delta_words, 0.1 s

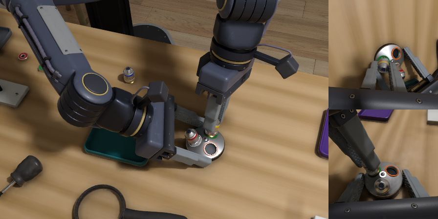R 35 601 371, 82 57 -1, -2 0 -100, 69. L 57 571 396, -19 94 -28, -53 -34 -78, 20. Camera 1418, -4 80 59, 100 5 0

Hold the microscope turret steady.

R right 0 tipaway 0 close 13 L down 1 near 1 tipnear 3 cw 17 tipright 5 open 15
